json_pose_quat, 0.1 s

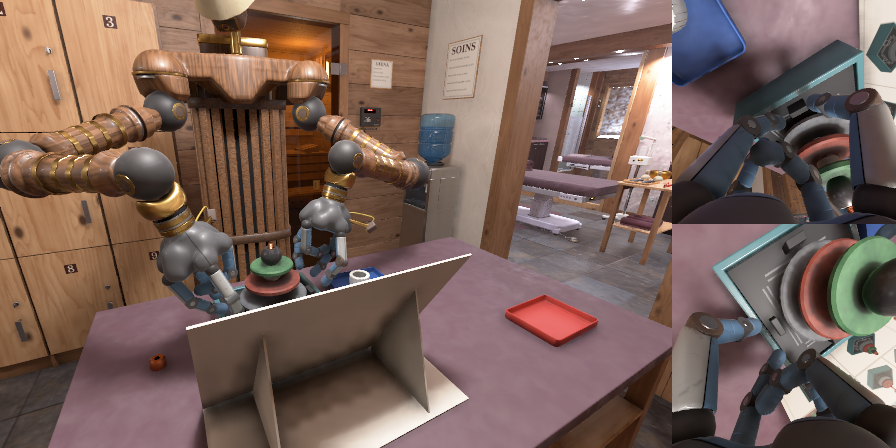R 709 -106 121, -9 33 -94, 92 39 5, 78, tips 0 -54 179, -26 0 114, 0 43 179, -10 0 179. L 622 95 119, 8 -33 -94, 92 39 -6, 77, tips 0 55 179, 10 0 179, 0 -42 179, 26 0 114. Base. Camera 1294 -85 469, -89 32 -32, 34 94 1
{"right": {"position": [0.709, -0.106, 0.121], "rotation": [0.130, -0.540, -0.823, -0.116], "gripper": 0.078, "thumb": [0.000, -0.054, 0.179], "index": [-0.026, 0.000, 0.114], "middle": [0.000, 0.043, 0.179], "ring": [-0.010, 0.000, 0.179]}, "left": {"position": [0.622, 0.095, 0.119], "rotation": [0.129, 0.541, 0.823, -0.119], "gripper": 0.077, "thumb": [0.000, 0.055, 0.179], "index": [0.010, 0.000, 0.179], "middle": [0.000, -0.042, 0.179], "ring": [0.026, 0.000, 0.114]}, "base": [0.000, 0.000, 0.000]}

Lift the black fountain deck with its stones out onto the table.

{"right": {"position": [0.706, -0.093, 0.109], "rotation": [0.129, -0.541, -0.823, -0.116], "thumb": [0.000, -0.055, 0.179], "index": [-0.026, 0.000, 0.113], "ring": [-0.010, 0.000, 0.178]}, "left": {"position": [0.625, 0.082, 0.107], "rotation": [0.130, 0.541, 0.823, -0.118], "index": [0.009, 0.000, 0.179]}}
